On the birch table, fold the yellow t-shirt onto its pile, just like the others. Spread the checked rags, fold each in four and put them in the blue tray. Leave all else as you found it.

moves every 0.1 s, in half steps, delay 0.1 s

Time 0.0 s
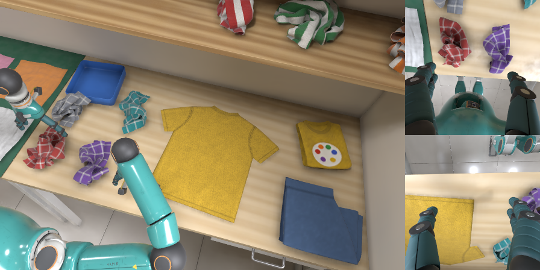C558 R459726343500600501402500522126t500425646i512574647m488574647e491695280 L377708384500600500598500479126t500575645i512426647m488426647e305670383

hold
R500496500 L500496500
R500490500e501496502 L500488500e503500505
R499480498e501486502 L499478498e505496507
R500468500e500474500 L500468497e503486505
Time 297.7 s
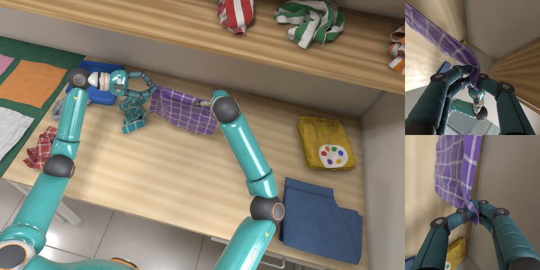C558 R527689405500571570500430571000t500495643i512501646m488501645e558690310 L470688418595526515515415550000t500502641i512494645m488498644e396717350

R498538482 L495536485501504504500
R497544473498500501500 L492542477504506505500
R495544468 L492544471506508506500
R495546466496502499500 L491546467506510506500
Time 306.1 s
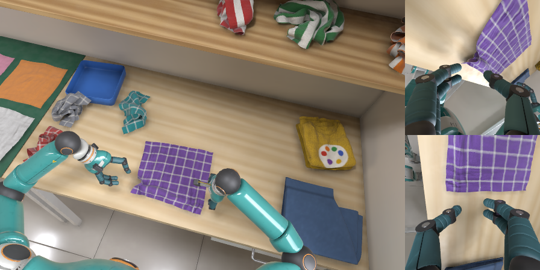C558 R524737343491597521515481597040t500471646i512528647m488528647e580709283 L443736356551586496577457548040t500529646i512472647m488472647e357728335

R489490518492502503500 L516492516491472511500e515464526
R487490519492502503500e486486526 L516492516492474513500e512456528
R486492520492502503500i500501500e489480523 L515492518492474513500m500499500e520460527
R486494522494502502500e489482523 L517492518489472512500e522462526
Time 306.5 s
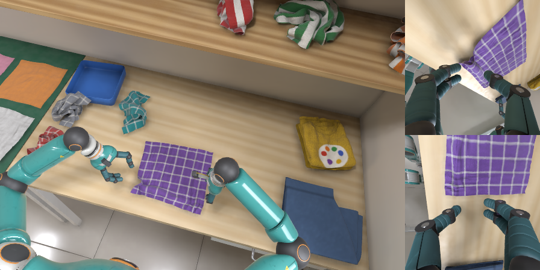C558 R522735346489598516517486598041t500470646i512528647m488528647e577708287 L445735359544590498570467564041t500530646i512471647m488471647e359722339

R486494522494502502500e487486524 L519494519489472512500e524462526
R486494522493502504500e485486524 L519494519491474511500e527466524
R484494522493502504500t500499500m500501500e485486524 L521494518491474511500t500501500i500499500e531470523
R482496523494502502500 L521496518492474513500e535472522
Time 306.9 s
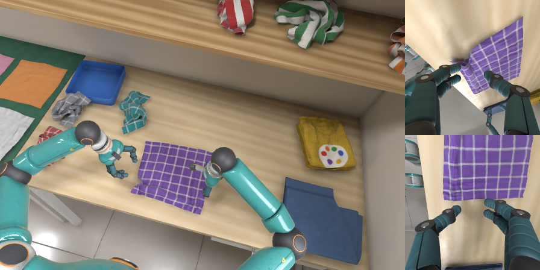C558 R519734351486599510519492598042t500470646i512529647m488528647e573703294 L450734364534594500556480580042t500530646i512471647m488471647e367713346

R482496523496502501500 L521496518492474513500e532466521
R482498521494502502500 L524496519491474511500e530460519
R482498521494502502500e482486523 L525496519491474511500e532460519
R480498522496502501500e486478520 L525496517491476511500e535464516
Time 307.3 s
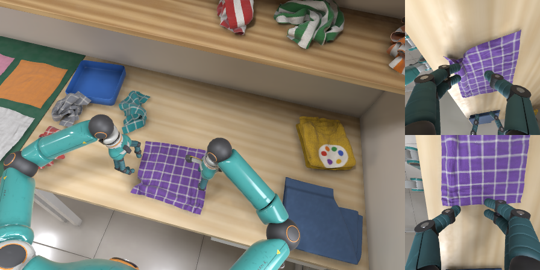C558 R515733356485599506520497598043t500469646i512529647m488529647e569702299 L454733368525597499540490591043t500531646i512471647m488471647e374704350

R480498522497502503500e482486521 L523498518491478510500
R480498522497500503500e478496522 L523500518492478509500
R483500518496500501500e481500519 L520502514494480508500e533480510
L511498507
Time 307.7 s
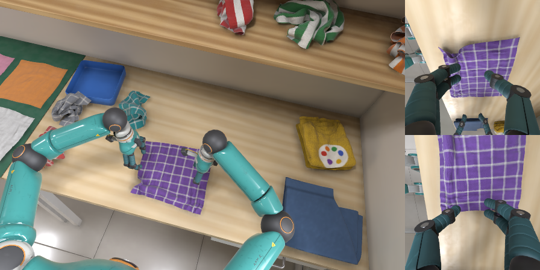C558 R511733361483599504521500598043t500469646i512529647m488529647e565700304 L459733372518598496525499597043t500531646i512471647m488471647e382700353

hold
L500500500500500500500
R500500500
hold
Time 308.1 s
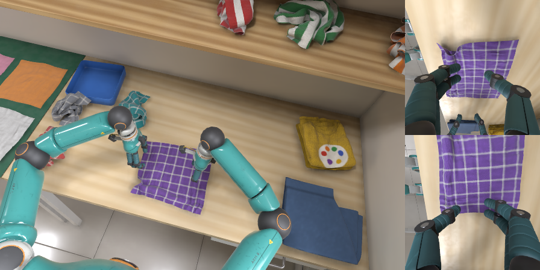C558 R510733361483599503521500598043t500469646i512529647m488529647e564700304 L460733372517598496522500598043t500531646i512471647m488471647e382699353

E500505
E502522
E504543
E505553
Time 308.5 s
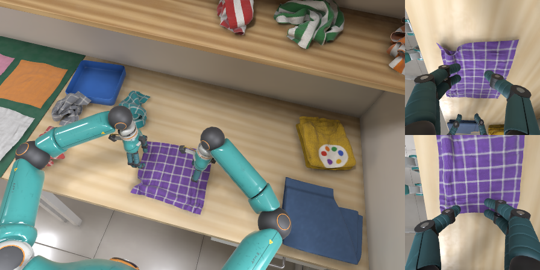C558 R510733361483599503521500598043t500469646i512529647m488529647e564700304 L460733372517598496522500598043t500531646i512471647m488471647e382699353

E504542
hold
hold
hold
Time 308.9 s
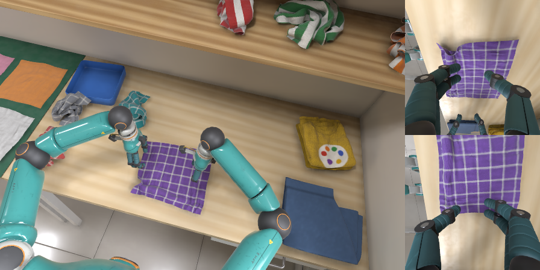C558 R510733361483599503521500598043t500469646i512529647m488529647e564700304 L460733372517598496522500598043t500531646i512471647m488471647e382699353

hold
hold
hold
L504504494501508504500t500499500i500501500
L509510489502516508500m500501500e513490502
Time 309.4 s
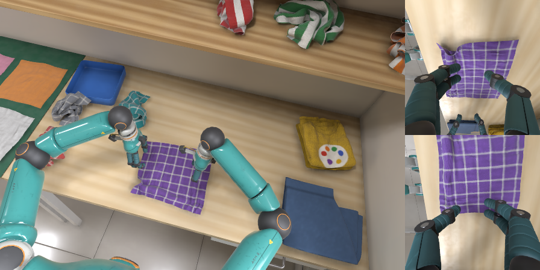C558 R510733361483599503521500598043t500469646i512529647m488529647e564700304 L460733372516599496524500597043t500531646i512471647m488471647e383699353

L512516486503524510500t500496499i500503499m500504499e520488504
L512520486503528510500t500497500i500503500m500503500e522494503
R500502500 L513526483504528511500t500495499i500504499m500504499e522494503
L513526483504528511500t500498500i500502500m500502500e522484503
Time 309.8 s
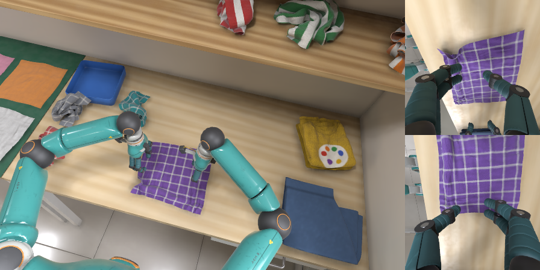C558 R510733361483599503521500598043t500469646i512529647m488529647e564700304 L463737369507600497542500591036t500527645i512474646m488474646e388697354

L513532483504526511500t500496499i500503499m500503499e522492503
L512534486503522510500t500500501i500501501m500501501
L507538489502518506500t500498500i500501500m500501500
L504538494501512504500t500501501i500499501m500499501
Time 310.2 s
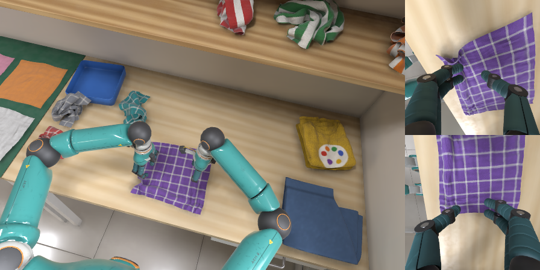C558 R510733361483599503521500598043t500469646i512529647m488529647e564700304 L465745366500600498557501582032t500525645i512475646m488476646e392697354

L503540495501506502500i500500501
L501538497i500500501
L500536500i500501500
L500536500500500500500m500501500
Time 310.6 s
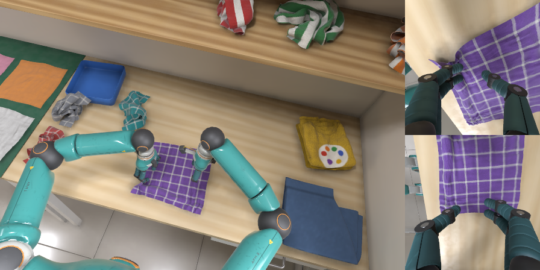C558 R510733361483599503521500598043t500469646i512529647m488529647e564700304 L465753365499600498559502581033t500525646i512475647m488475647e392702354

L500532500
L500526500
L500514500
hold
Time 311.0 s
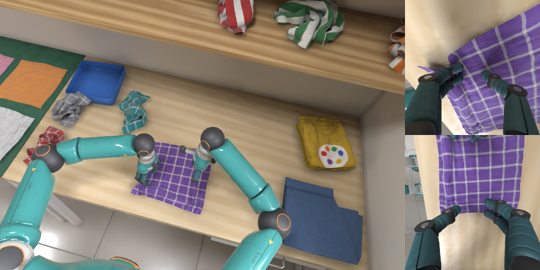C558 R510733361483599503521500598043t500469646i512529647m488529647e564700304 L465758365499600498559502581033t500525646i512476647m488476647e392704354

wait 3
L500500500
L500502500
hold
L500502500
L500502500
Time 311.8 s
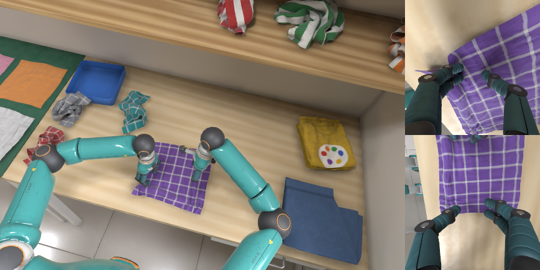C558 R510733361483599503521500598043t500469646i512529647m488529647e564700304 L465759365499600498559502581033t500525646i512476647m488476647e392704354

hold
L499502498t500503500i500497500m500497500
L497504497
L497504497t500505500i500495500m500495500
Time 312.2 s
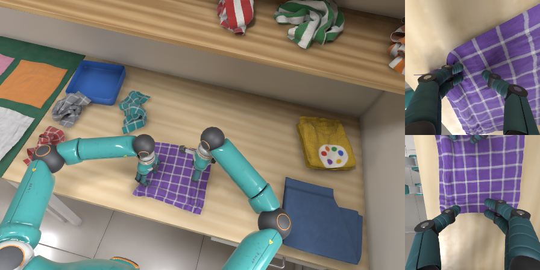C558 R510733361483599503521500598043t500469646i512529647m488529647e564700304 L465759365499600498559502581037t500527646i512474647m488474647e392705353

L497502497
L496502495t500505500i500495500m500495500
L496502495
L496502495t500505500i500495500m500495500
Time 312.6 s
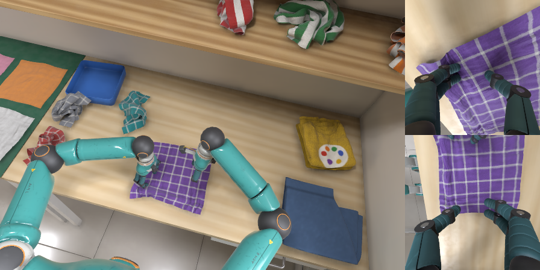C558 R510733361483599503521500598043t500469646i512529647m488529647e564700304 L465760364499600499559502581045t500532646i512470647m488470647e391705353

L496502495t500505500
L496502495t500507500i500495500m500495500
L496502495t500506500
L496502495t500508500i500495500m500495500
